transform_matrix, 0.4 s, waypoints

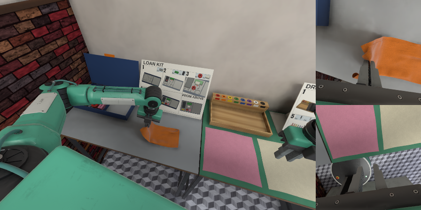R 451 -270 235, 0 0 -100, 13 -99 0, 22. L 475 244 84, -3 17 -98, 21 -96 -17, 2. Base. Head 24 46. Camera 128 32 659, 63 28 -73, 40 -92 0
right matrix: 0.992 0.125 0.003 0.451 0.125 -0.992 0.001 -0.270 0.004 -0.001 -1.000 0.235; gripper: 0.022
left matrix: 0.978 0.205 -0.034 0.475 0.208 -0.963 0.170 0.244 0.002 -0.173 -0.985 0.084; gripper: 0.002
base: 0.000 0.000 0.000
head: 0.413 0.810

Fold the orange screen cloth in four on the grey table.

right matrix: 0.992 0.125 0.004 0.450 0.125 -0.992 0.002 -0.271 0.004 -0.002 -1.000 0.235
left matrix: 0.978 0.189 -0.093 0.482 0.211 -0.874 0.438 0.202 0.002 -0.447 -0.894 0.104; gripper: 0.000
